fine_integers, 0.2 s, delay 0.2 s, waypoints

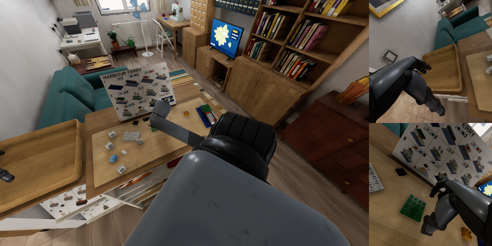R 500 -404 59, 2 0 -100, 83 -56 1, 33, tips 17 13 110, 27 80 112, 6 44 75, -13 40 67. L 597 108 312, 0 0 -100, -100 0 0, 96, tips 17 13 122, 29 -106 123, 6 -107 125, -18 -107 121. Base. Head -58 51. Camera 91 -64 657, 34 -53 -78, -85 -53 0
50045,-40391,5947,27683,14700,208,3277,1736,1279,11045,2697,8031,11179,560,4380,7490,-1309,4008,6660,59687,10825,31188,22225,-22199,-18,9600,1686,1262,12196,2906,-10596,12349,560,-10688,12460,-1799,-10703,12099,0,0,0,-10074,8875

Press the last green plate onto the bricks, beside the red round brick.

51248,-38596,5581,28235,13600,201,3265,1745,1276,11059,2735,8043,11184,560,4352,7496,-1310,4015,6738,59661,10754,31205,22219,-22199,-10,9600,1685,1262,12196,2906,-10596,12349,560,-10688,12460,-1799,-10704,12098,6,-6,6,-10071,8876
